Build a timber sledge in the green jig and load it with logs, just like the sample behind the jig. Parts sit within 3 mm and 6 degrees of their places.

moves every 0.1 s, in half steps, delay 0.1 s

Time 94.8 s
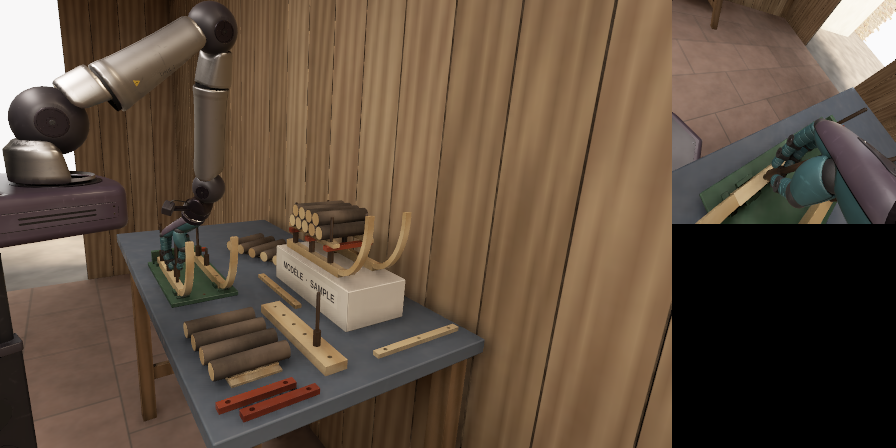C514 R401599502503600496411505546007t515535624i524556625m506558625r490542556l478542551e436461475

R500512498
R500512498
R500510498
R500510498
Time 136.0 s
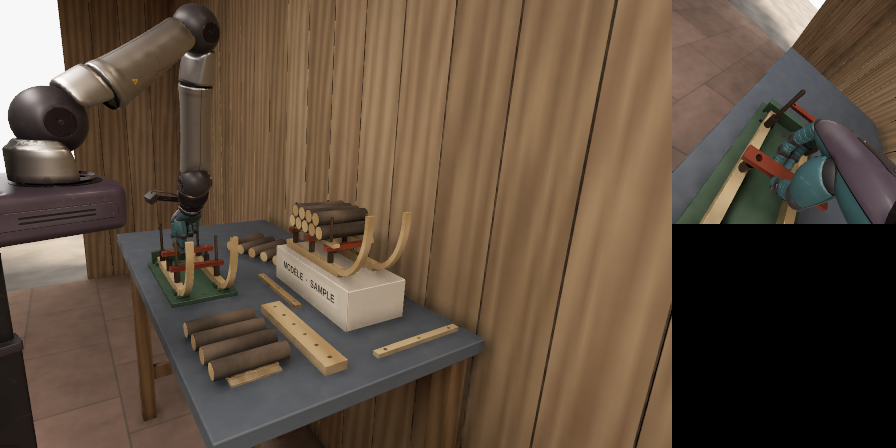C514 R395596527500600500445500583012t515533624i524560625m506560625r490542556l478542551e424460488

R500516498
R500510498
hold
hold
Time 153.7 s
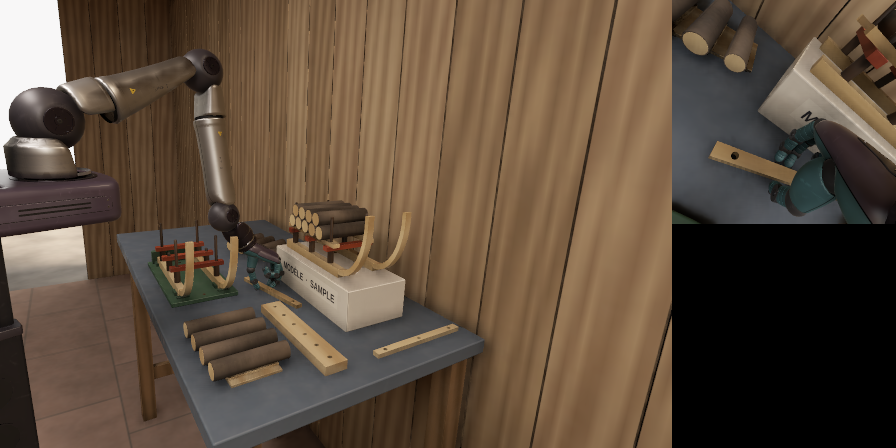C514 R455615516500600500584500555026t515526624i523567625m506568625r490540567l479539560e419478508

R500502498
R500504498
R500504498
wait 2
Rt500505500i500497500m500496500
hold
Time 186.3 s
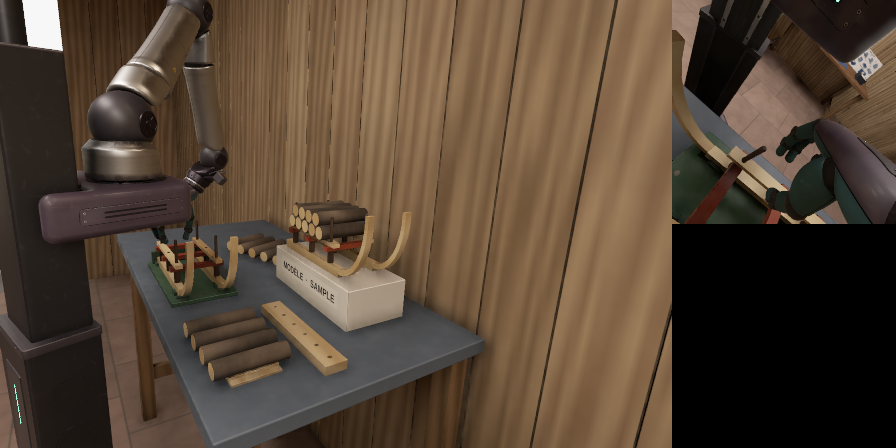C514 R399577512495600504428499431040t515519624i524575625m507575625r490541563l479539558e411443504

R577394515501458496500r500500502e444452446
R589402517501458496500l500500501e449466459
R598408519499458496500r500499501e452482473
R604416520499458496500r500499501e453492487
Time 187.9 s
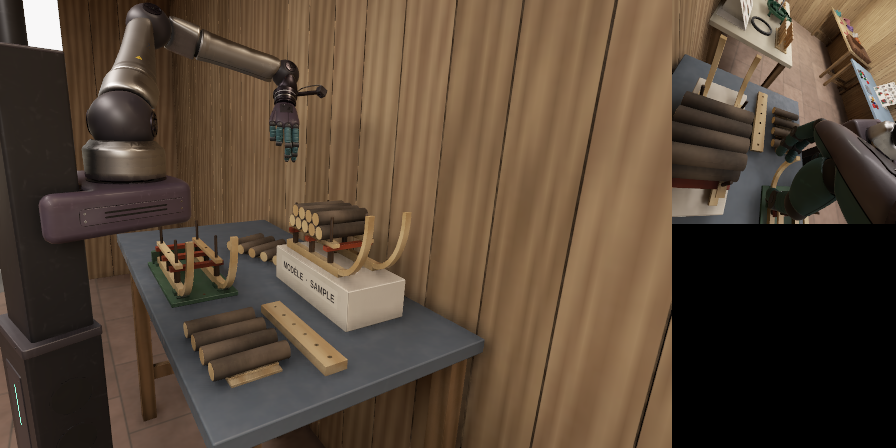C514 R476524529496600506523506403041t515519624i524575625m507575625r490540566l479539560e389456516

R619442523504456497500e556556546
R618442521504456497500e568554541
R620440521504458499500e578552533
R620440521504458499500e591548526
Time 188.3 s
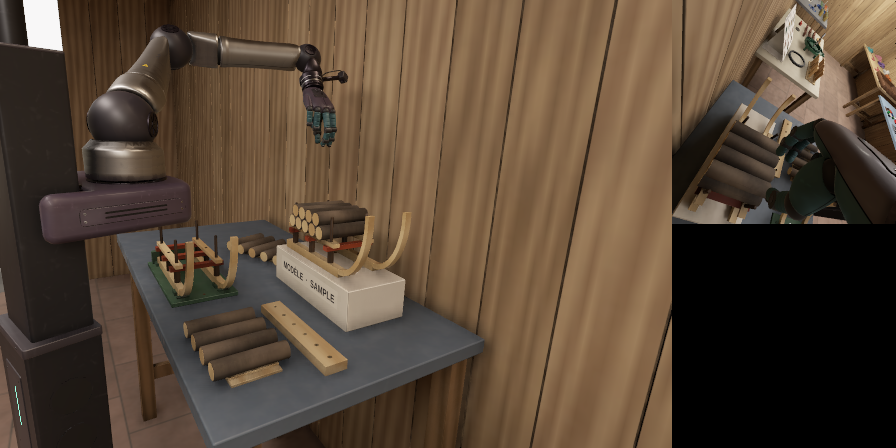C514 R497513533495600506548508413040t515519624i524575625m507575625r490540566l479539560e400466524

R621442522504458499500e600532510
R619444523504458499500e606510491
R617446521504458499500
R606456517504462499500
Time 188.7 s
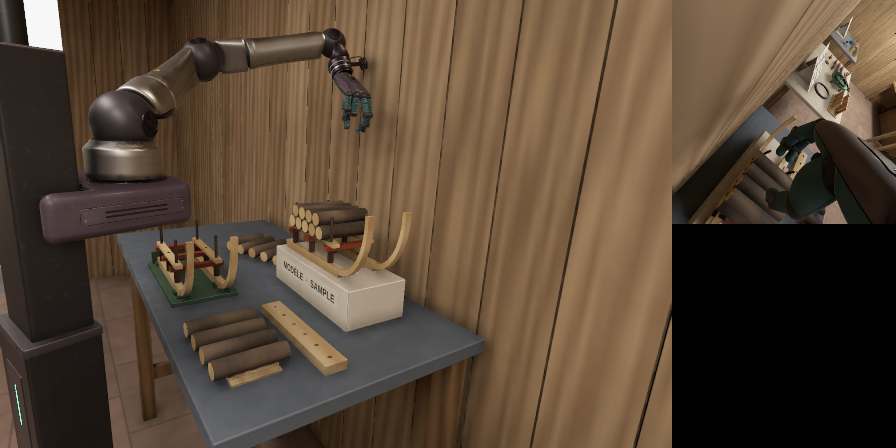C514 R518503538493600505569509428041t515519624i524575625m507575625r490540566l479539560e419469523

R591472514504468499500
R563496510504476499500
R540514506504484499500
R519516502504490499500
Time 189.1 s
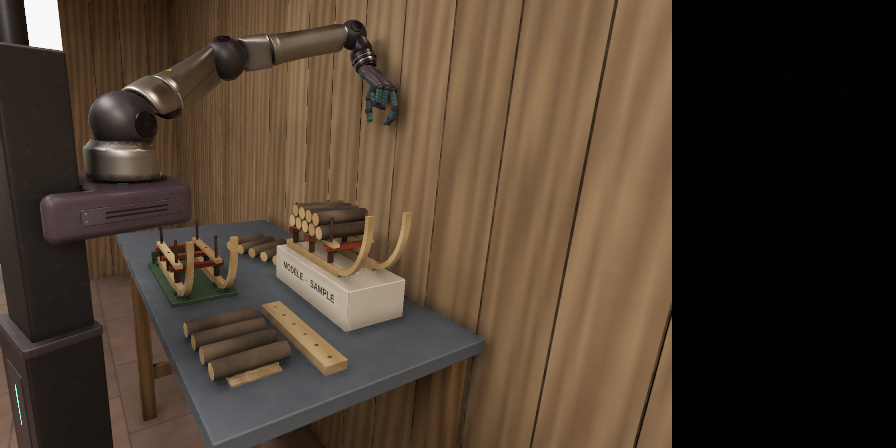C514 R531501540492600505580510440040t515519624i524575625m507575625r490540566l479539560e432469519

hold
hold
hold
B500503500
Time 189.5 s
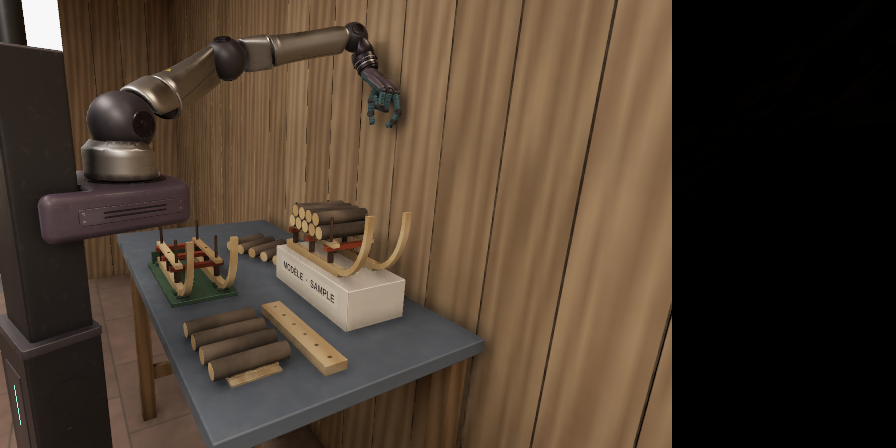C514 R532502540493600506581510442040t515519624i523573625m507575625r490540566l479539560e431469519

B499511500
Ri502502500 B497522500
B496534500
B495544501
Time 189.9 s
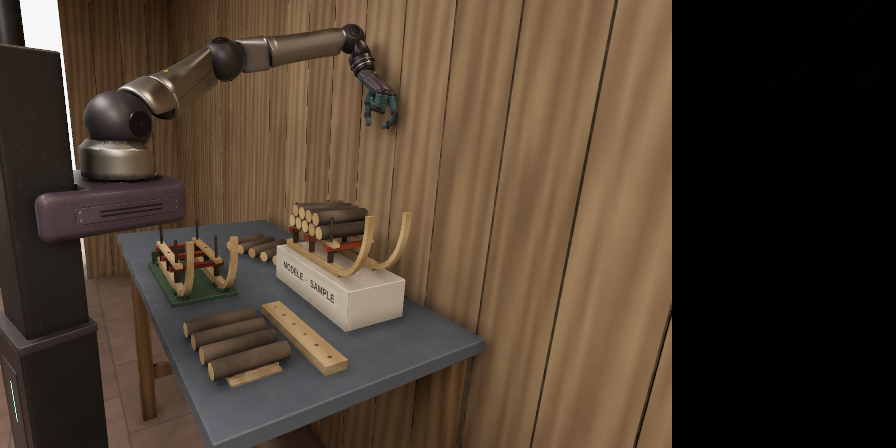C514 R526503545492599506581510442041t515519624i525575625m507575625r490540566l479539560e424469524

Ri499500500 B493552501
R494498499i499499500 B492557501
B492561500
B492563500
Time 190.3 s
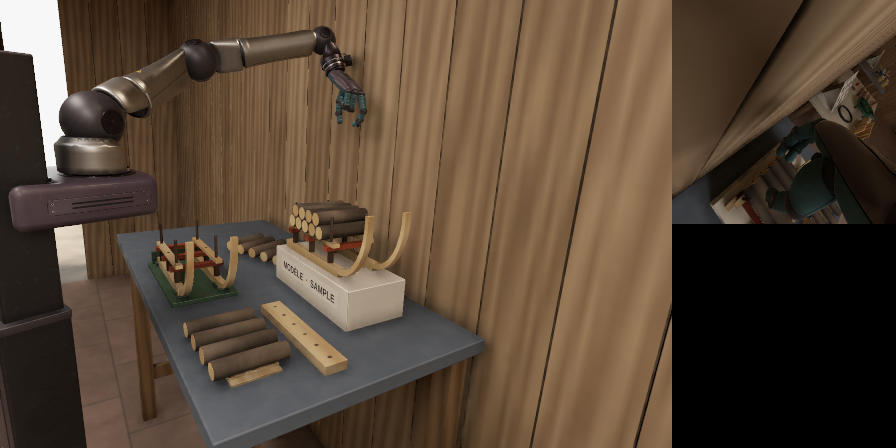C514 R503502558492599506581510442040t515519624i524574625m507575625r490540566l479539560e403469537

B492562500
B493559501
B494553501
B495546500
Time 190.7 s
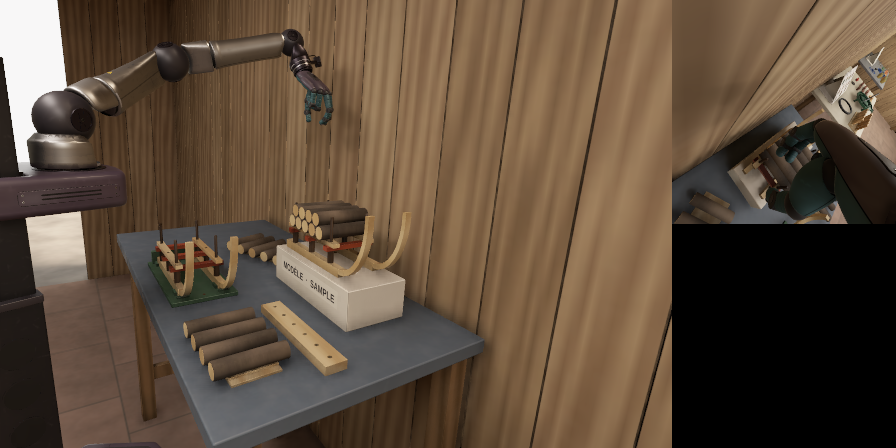C514 R480502573492599506581510442040t515519624i524574625m507575625r490540566l479539560e381469551

B495537500
B496527500
B498515500
hold
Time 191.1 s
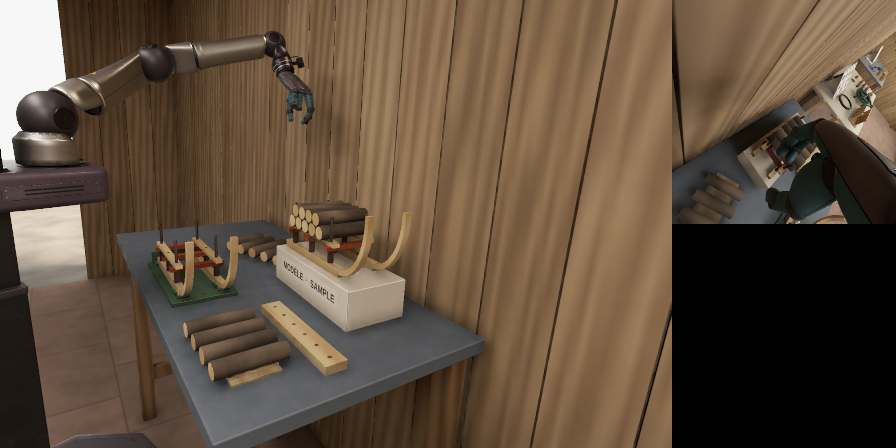C514 R470502579492599506581510442040t515519624i524574625m507575625r490540566l479539560e370469558

hold
hold
hold
hold
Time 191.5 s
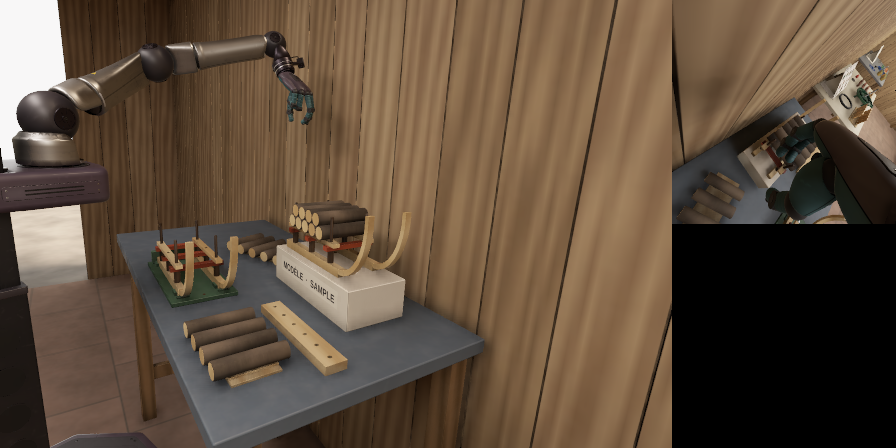C514 R471503579492599506581510442040t515519624i524574625m507575625r490540566l479539560e370469558

hold
hold
hold
R499516496
R499536496
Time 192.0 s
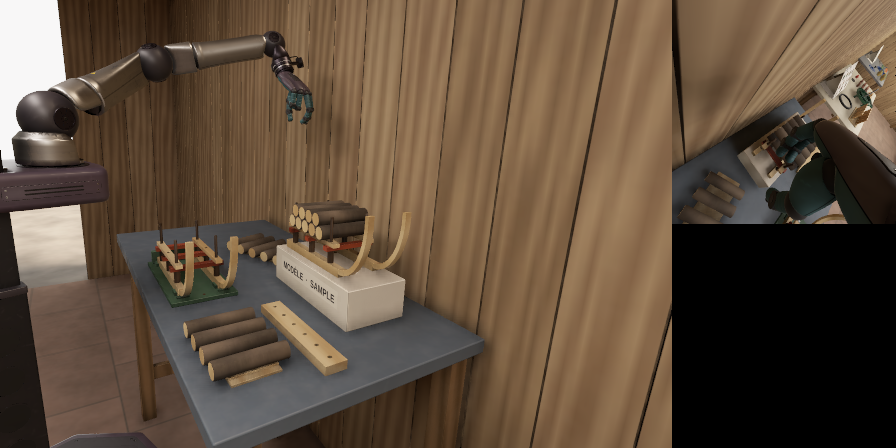C514 R470503579492599506581510442040t515519624i524574625m507575625r490540566l479539560e370469558

R499564496
R501584496
R503604495
R503616495
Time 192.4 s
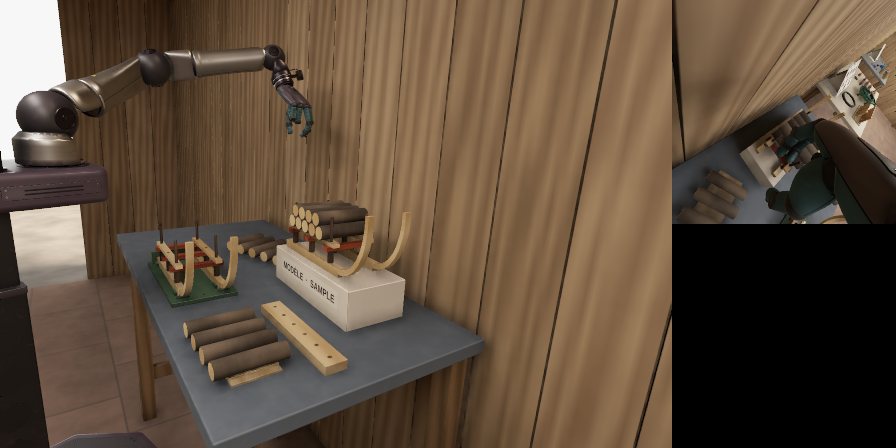C514 R471517579492599506581510442040t515519624i524574625m507575625r490540566l479539560e367474561

R503624493
R501626494
R501626494
R503624493
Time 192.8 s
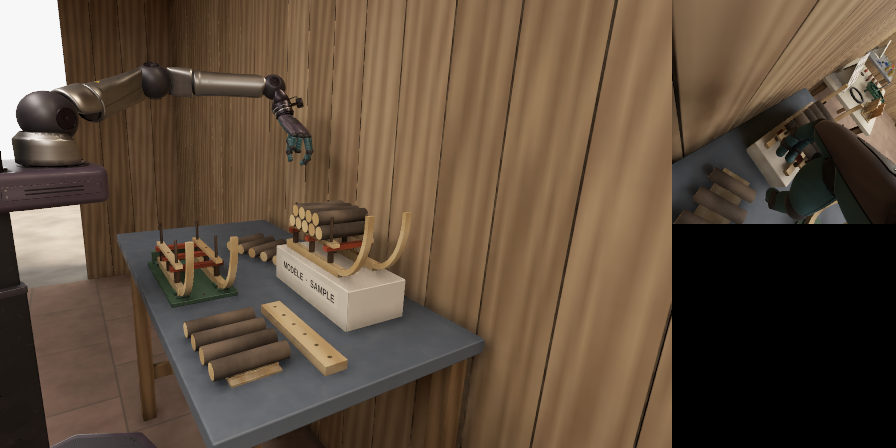C514 R471540579492599506581510442040t515519624i524574625m507575625r490540566l479539560e366483565

R503624493
R503626493
R501626496
R501626496
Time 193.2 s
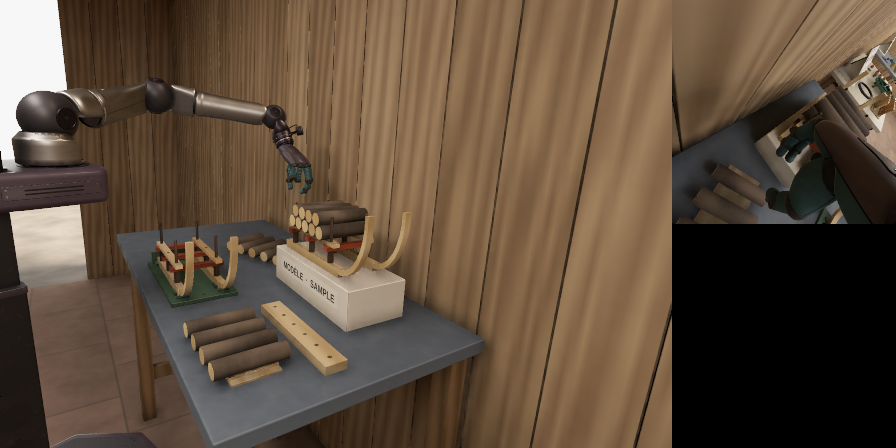C514 R472563578491599506581510442040t515519624i524574625m507575625r490540566l479539560e366494568

R503624493
R503624493
R503616493500502500500
R501604496
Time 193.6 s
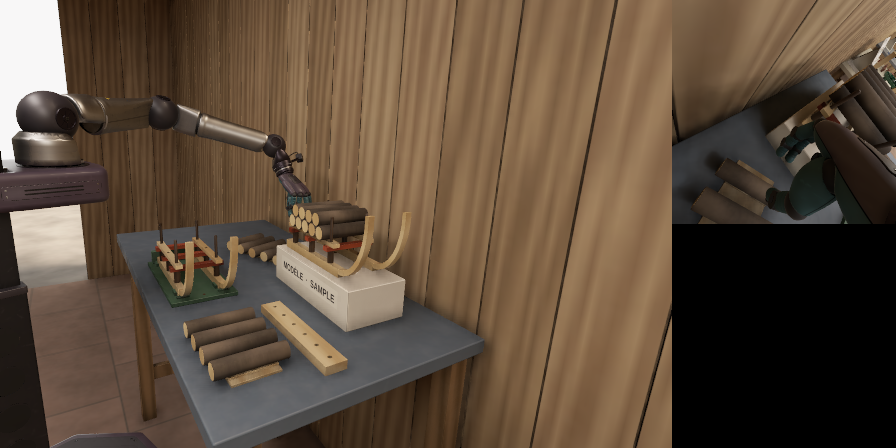C514 R472585577491599506581510442040t515519624i524574625m507575625r490540566l479539560e369506568

R501580496
R499558496
R499532496
R500514498
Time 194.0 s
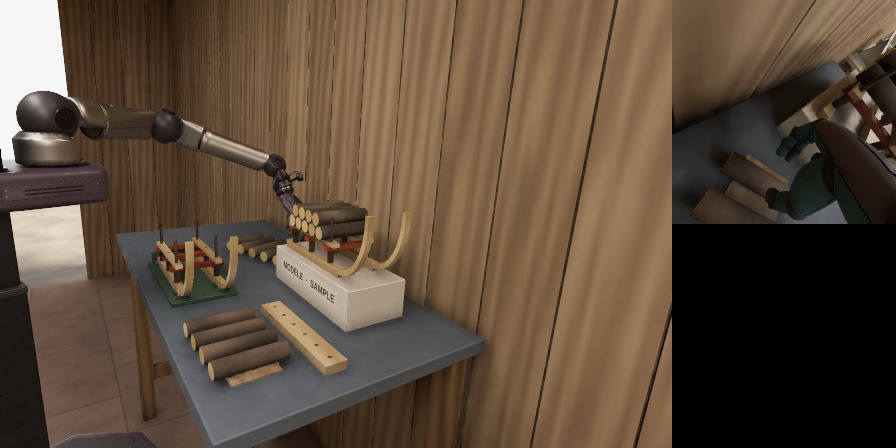C514 R472597577491599506581510442040t515519624i524574625m507575625r490540566l479539560e371513567

hold
hold
hold
R496514501
R493532504
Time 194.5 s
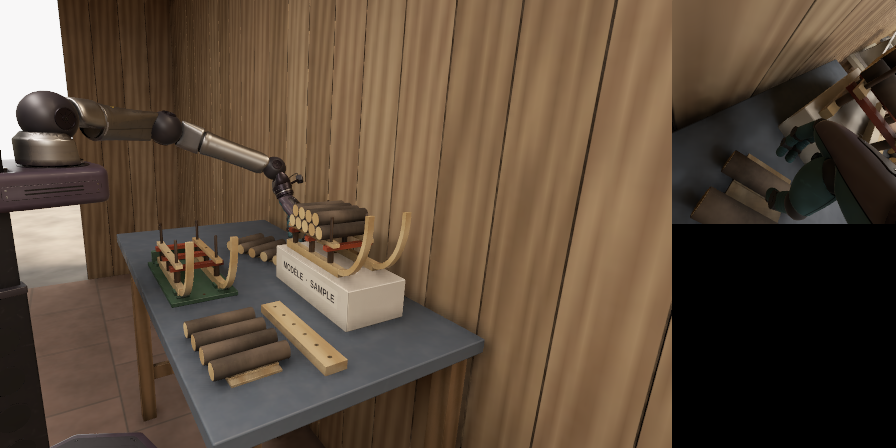C514 R472598577492599506581510442040t515519624i524574625m507575625r490540566l479539560e371514567

R493552504
R495562503
R498558500
R498546498
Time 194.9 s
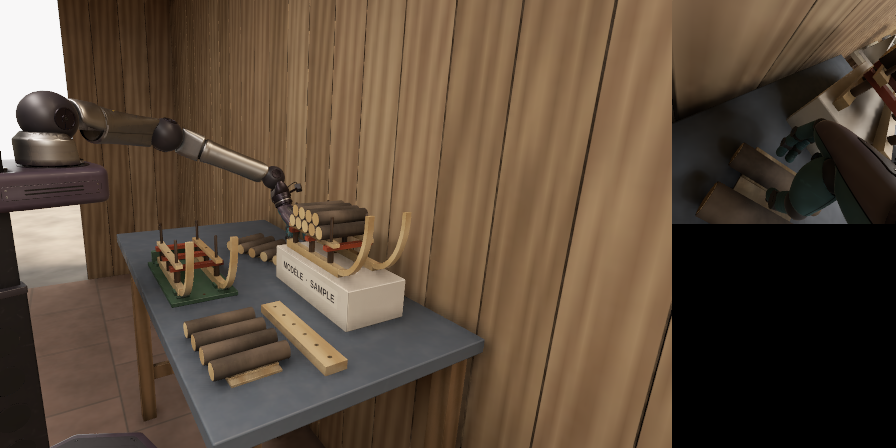C514 R471608578492599506581510442040t515519624i524574625m507575625r490540566l479539560e372521566

R499526496
hold
R500502498
hold
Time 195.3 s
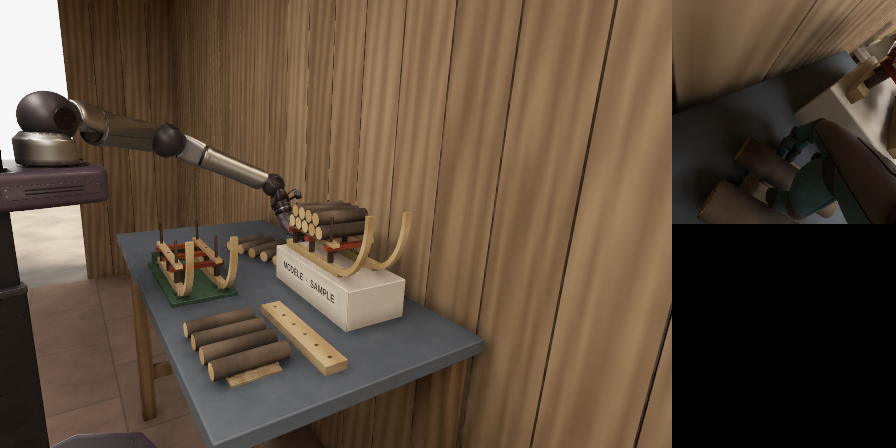C514 R471612578492599506581510442040t515519624i524574625m507575625r490540566l479539560e373523566

hold
Rt500505500i500495500m500495500
hold
Rt500505500i500495500m500495500
Rt500501500i500499500m499500500
Rt501509498i499496499m500496499r500500499l500500499
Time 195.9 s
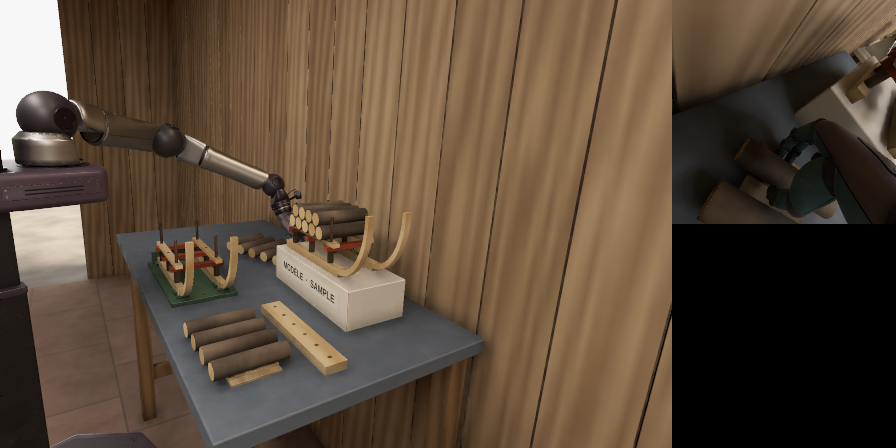C514 R471612578492599506581510442033t515522625i524570626m507570625r490540566l479539560e373523565

Rt501518495i499492498m500492497r500500497l500500497
R500496498t502523493i499489497m500489496l501500497
R500484498r500500497
R499468496t502522494i499488497m499488496r500500497l501501498
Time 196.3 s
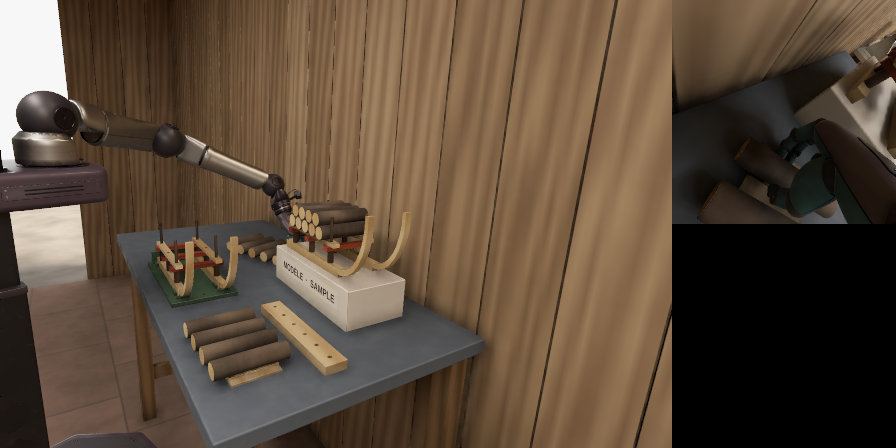C514 R471612578492599506581510442030t515525624i524570625m507570625r490540563l479539557e373523566

R490446492502504502500r500500497l500500498
R475428487502508502500r500500497l500500498
R451420477500510502500r500500497l500500498
R428420468500512502500
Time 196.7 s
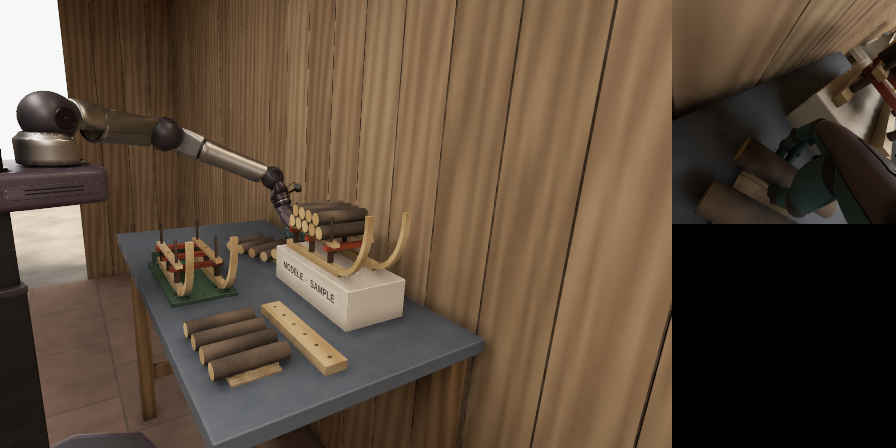C514 R469602577491599507579511440030t515524624i524569625m506570625r490540560l479540554e367514569

R408430459500512502500r500501498l500501498
R399440453501514504500
R394448450501514504500
R392452448499514504500m500489496r499501499l500501499
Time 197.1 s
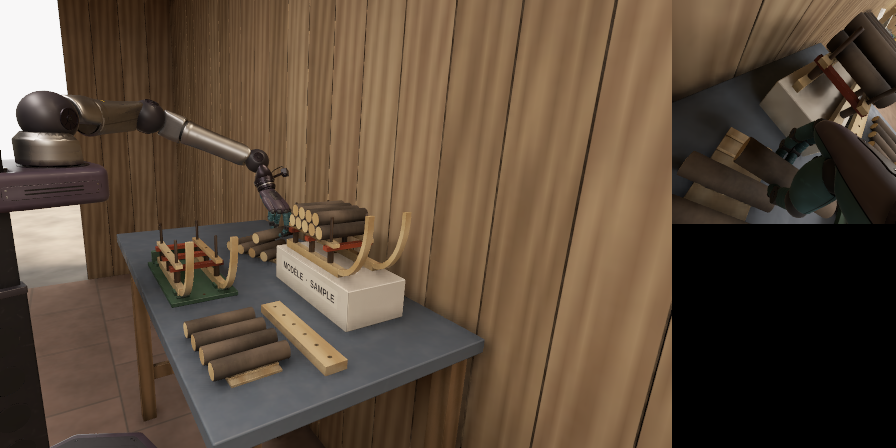C514 R453590571491599509574513434030t515524624i524569625m506570625r491541557l479541552e351502572

R390456449499514504500
R390456449501514504500e401456494
R392456448501514504500i498488497r500501499
R392456448501512504500
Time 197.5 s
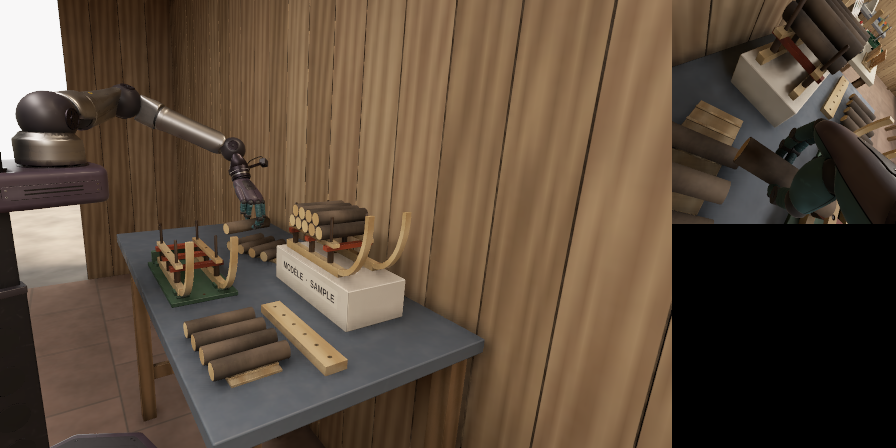C514 R433582562490599510568515428030t515524624i524569625m507570625r490542557l478542552e333493572

R392456448500512502500
R392456448500514502500
R392458448500514502500
R396460450501514504500
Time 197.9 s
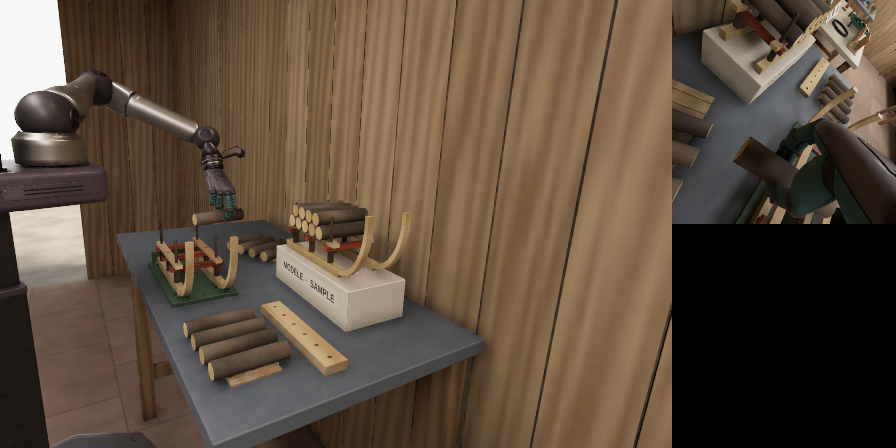C514 R413574553490599512561516423030t515524624i524569625m507570625r490542556l478542551e315484566

R405472454501512504500
R421486461501510504500
R445506472e455500479
R468520482500504502500
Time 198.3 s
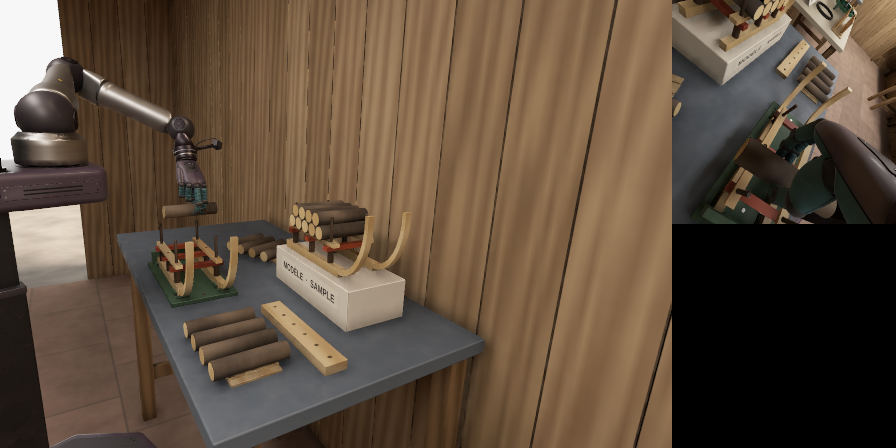C514 R397570546489598514555518419030t515524624i524569625m507570625r490542556l478542551e303480560

R486518491
R495510495
R499502496498502500500
hold
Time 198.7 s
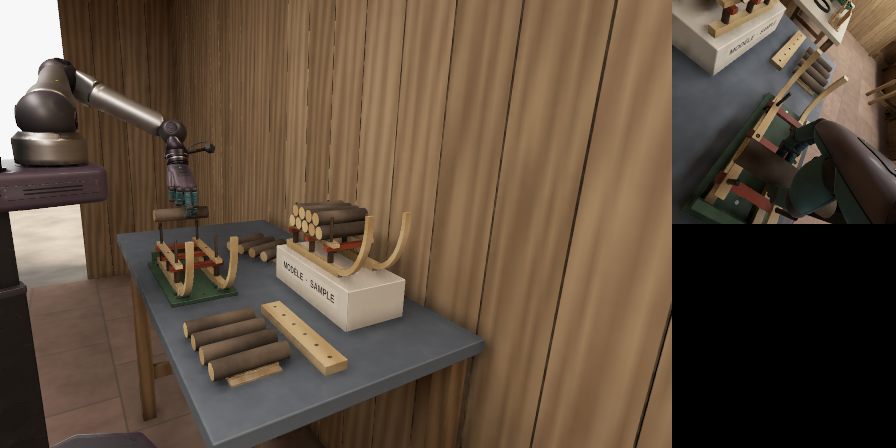C514 R394573545489598514554518418030t515524624i524569625m507570625r490542556l478542551e301481560

hold
R500498498
R500502498
R500522498
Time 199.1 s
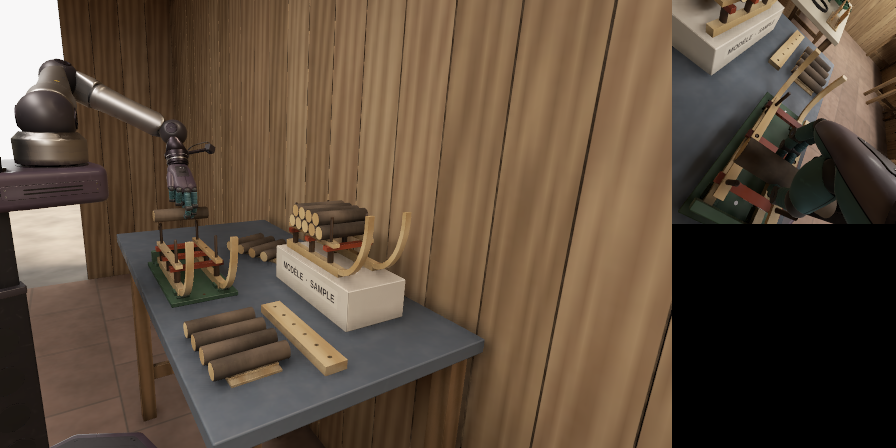C514 R394573545489598513554517417030t515524624i524569625m507570625r490542556l478542551e301482560

R498544498502500500500
R498560498
R498562498
R498550498
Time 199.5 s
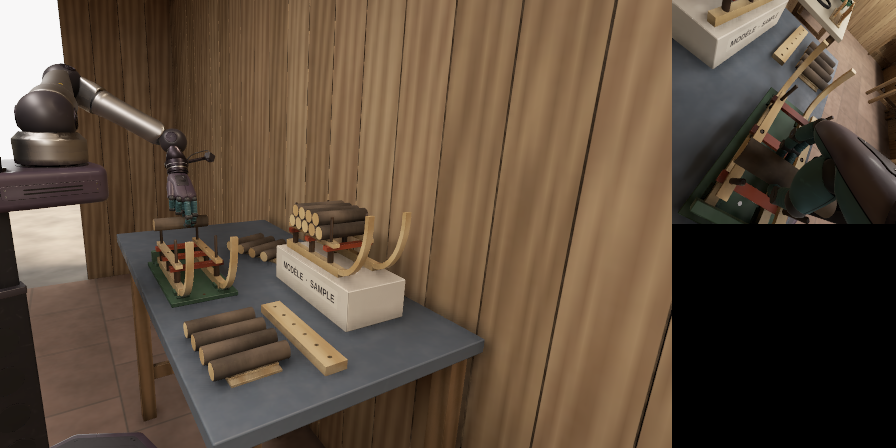C514 R393582545489598514554518418030t515524624i524569625m507570625r490542556l478542551e303486562

R498536498
R498526498
R498524500
R498522502
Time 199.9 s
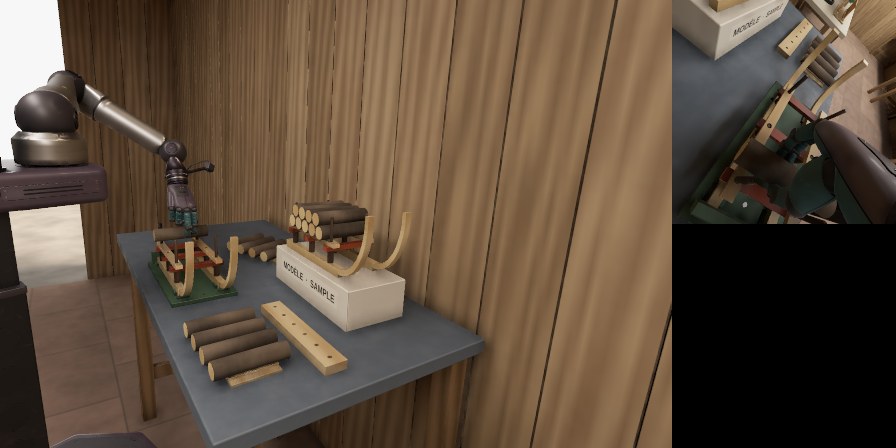C514 R393588545489598514554518418030t515524624i524569625m507570625r490542556l478542551e304489563

R496518503
R496512503
R496506503
R498502500
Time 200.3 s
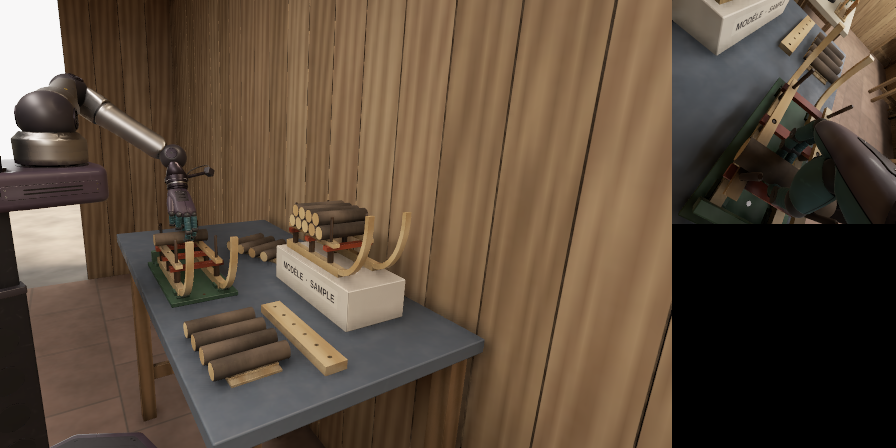C514 R392591547489598514554518418030t515524624i524569625m507570625r490542556l478542551e304491564

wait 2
Rt501511498i499494499m499494499
R500498498t499500500i500499500m500499500
R500496498t500498500i500502500m500502500
R500494498t500497500i500504500m500504500
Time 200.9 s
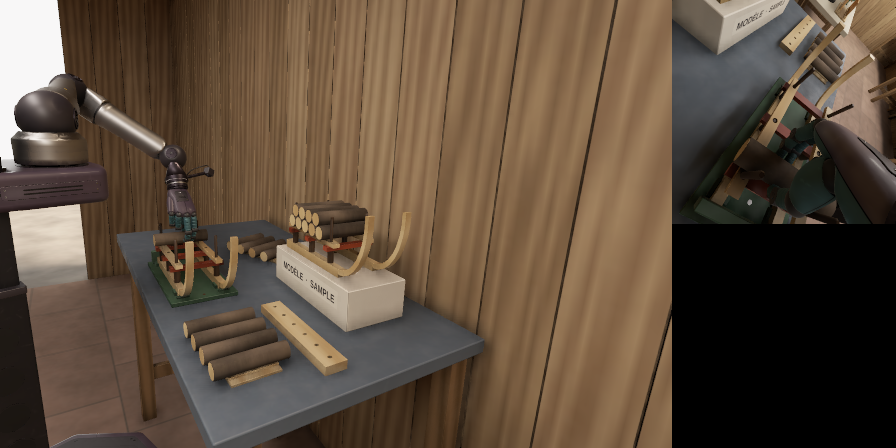C514 R392591547489598514554518418034t515522625i524570625m507571625r490542556l478542551e304491564

R501484496t500493500i500508500m500508500r500499502l500499501
R503474493r500497503l500498504
R507454494500498500500t500496500i500503500m500503500r500499506l500499503e490480490
R514440497500496498500r500500504l501499506
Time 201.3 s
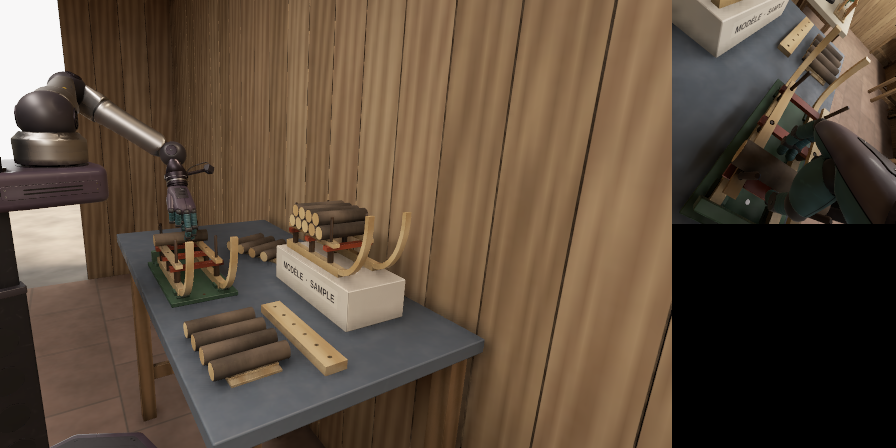C514 R392587546489598514554518418047t515516625i524578625m507578625r490540560l478540554e303489563

R528436509500494498500r500500503l501499504
R547446521500490498500r500500502l501499504
R571462539500488498500r500500502
R590478551500488498500r500500502l500500501
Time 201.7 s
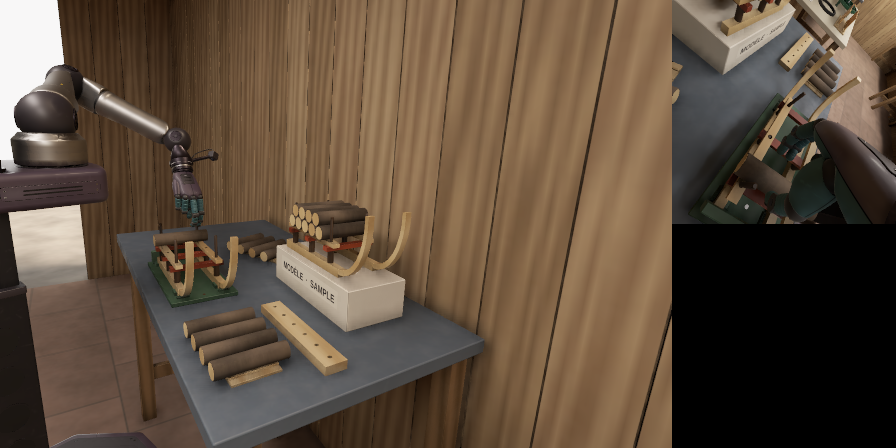C514 R400577550489599513558517421047t515516624i524577625m507578625r490540564l479539559e307485563

R602494559498486498500r500500502
R604506563498486498500
R604512563500486498500r500500501e584540532
R604514563499486496500
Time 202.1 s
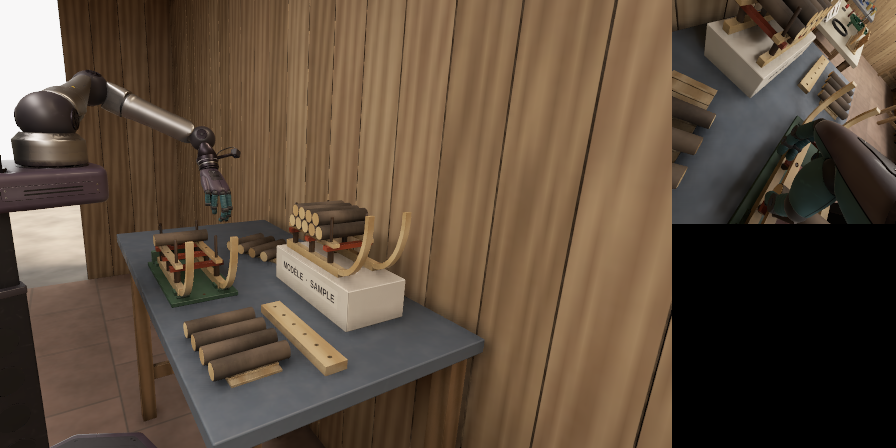C514 R418577561489599510565515426047t515515624i524577625m507578625r490540566l479539560e322489569

R604516563499486496500
R604518563499484496500
R603520563501484496500
R603524563501486496500
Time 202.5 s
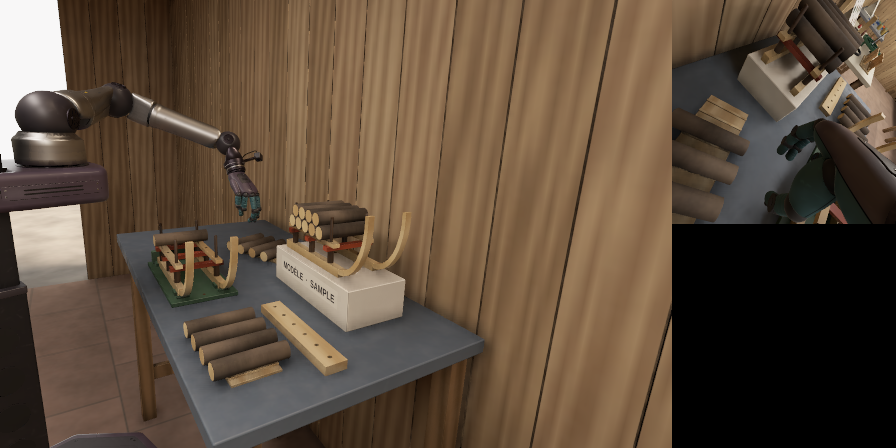C514 R437580573490599508572513432047t515515624i524577625m507578625r490540566l479539560e338497572

R600532561502486498500
R595542558500486498500
R581556549502486498500
R560564537501488496500
